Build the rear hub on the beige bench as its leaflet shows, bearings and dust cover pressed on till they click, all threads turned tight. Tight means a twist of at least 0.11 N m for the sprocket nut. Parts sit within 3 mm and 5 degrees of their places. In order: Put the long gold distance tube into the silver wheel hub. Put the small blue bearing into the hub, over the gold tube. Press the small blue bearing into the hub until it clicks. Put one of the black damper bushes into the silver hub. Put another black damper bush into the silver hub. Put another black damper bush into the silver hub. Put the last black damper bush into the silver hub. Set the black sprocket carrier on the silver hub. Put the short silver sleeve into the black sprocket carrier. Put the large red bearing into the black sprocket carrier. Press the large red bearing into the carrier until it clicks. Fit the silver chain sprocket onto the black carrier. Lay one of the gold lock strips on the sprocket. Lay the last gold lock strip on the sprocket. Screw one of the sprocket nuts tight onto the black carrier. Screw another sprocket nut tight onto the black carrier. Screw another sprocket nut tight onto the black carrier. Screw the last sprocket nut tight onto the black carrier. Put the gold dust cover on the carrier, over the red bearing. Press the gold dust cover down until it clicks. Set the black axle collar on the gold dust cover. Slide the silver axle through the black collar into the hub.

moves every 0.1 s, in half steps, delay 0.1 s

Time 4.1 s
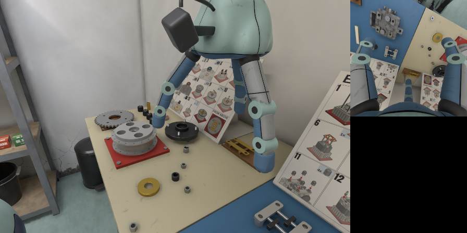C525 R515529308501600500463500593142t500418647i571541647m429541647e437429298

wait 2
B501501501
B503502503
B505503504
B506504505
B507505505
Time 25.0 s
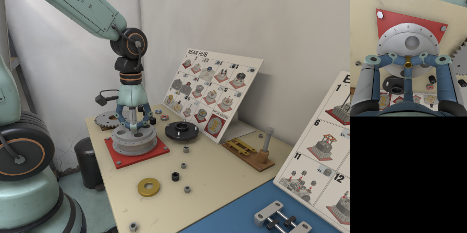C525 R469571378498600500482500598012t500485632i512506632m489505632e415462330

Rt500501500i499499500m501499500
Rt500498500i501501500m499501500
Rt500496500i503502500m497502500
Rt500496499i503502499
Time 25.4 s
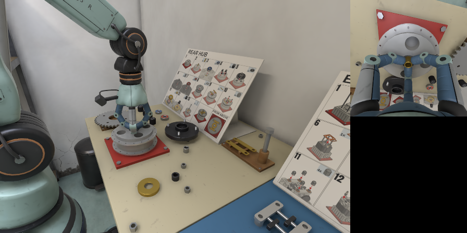C525 R469571378498600500482500598015t500483632i514507632m487506632e415462330

Rm497501500
Rm498501500
Rt500501500m498501500
hold
hold
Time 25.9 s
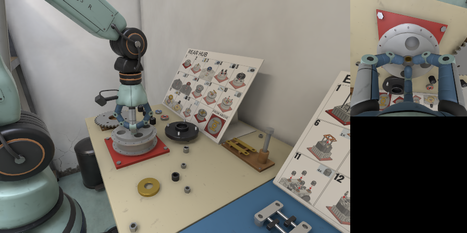C525 R469571378498600500482500598020t500481632i516508632m485507631e415462330

R502488501t500492501i507504501m490506501
R500476506t500489502i509506501m486509501
R505472528500502500500t500491501m490507501
R511476555m496503500
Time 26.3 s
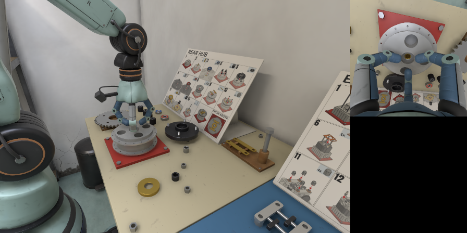C525 R469567380498600500482500598041t500472633i523513633m474515633e415462329

R516490580500504500500
R517504594500506500500i501501500m501500500
R517512599500506500500
R517518599501506498500
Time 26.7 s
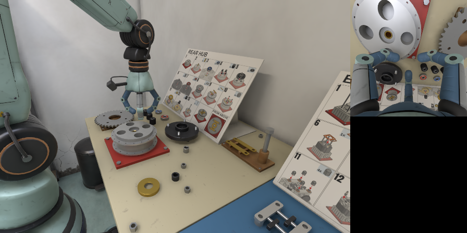C525 R473566399498600499486501599043t500471633i525515633m474515633e428463339

R517520599501506498500
R518520601501506498500
R518520601503508500500
R517520599503508500500
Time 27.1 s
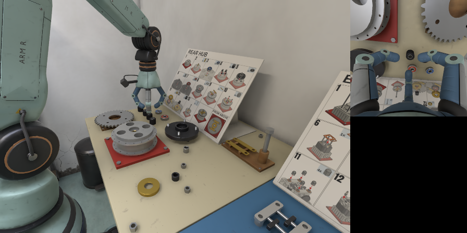C525 R477570421499600499491501600043t500471633i525515633m474515633e439467355

R517520594501506498500
R516518585501504498500
R514516573
R511512557504502498500
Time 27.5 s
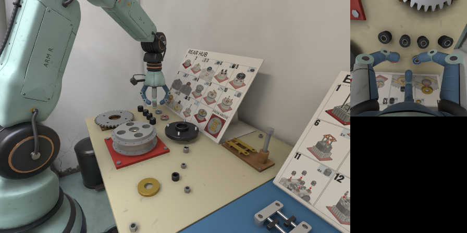C525 R480574439499600499494501600043t500471633i525515633m474515633e446474370

R507508538
R504504520
R502502510
R500502503500500500500
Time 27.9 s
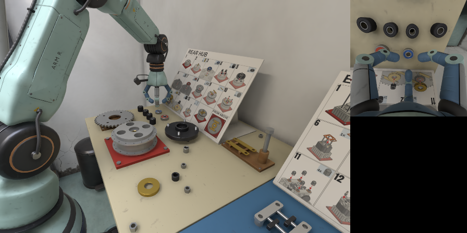C525 R481575445500600500495500600043t500471633i525515633m474515633e447476374

hold
hold
R504510501500506500500
R506522502500512500500
R506536502500516500500
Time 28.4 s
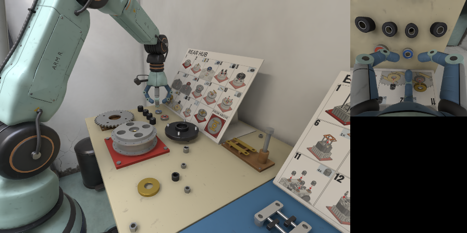C525 R482577445500600500498500600043t500471633i525515633m474515633e448477376

R503542500500518500500
R500536500500512500500
R499522502
hold
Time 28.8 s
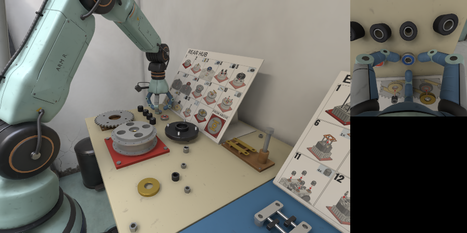C525 R482584446500600500508500600043t500471633i525515633m474515633e450479378

hold
R500500500
hold
Rt500506500i495497500m504497500
hold
Rm504497500
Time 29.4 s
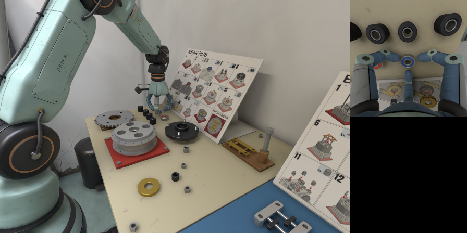C525 R482585446500600500508500600038t500474633i523514633m476514633e450479378

R500500500500502500500t500503500i495497500m504498500
Rt500503500i495497500m504498500
Ri498499500m504498500
Rt500498499i501500499m504498500
